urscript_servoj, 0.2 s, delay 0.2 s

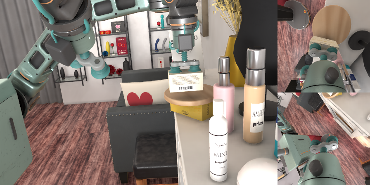R joints 154 37 64 87 60 -73 106, 457 -165 230, -4 62 -78, 87 -36 -33, 40. L joints 139 -7 10 47 -39 -91 -34, 624 83 138, 0 -2 -100, 100 7 0, 0. Torso joints 767. Camera 607 -636 347, -14 93 -34, 99 11 -10
servoj([2.6805, 0.6496, 1.1119, 1.5239, 1.0500, -1.2753, 1.8511]) # right
rq_move(0) # right
servoj([2.4238, -0.1158, 0.1809, 0.8222, -0.6884, -1.5970, -0.5994]) # left
rq_move(255) # left
set_torso([0.767])

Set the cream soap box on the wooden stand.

servoj([2.6819, 0.6533, 1.1123, 1.5279, 1.0508, -1.2741, 1.8510]) # right
servoj([2.3912, -0.0572, 0.1101, 0.7936, -0.7742, -1.6124, -0.6065]) # left
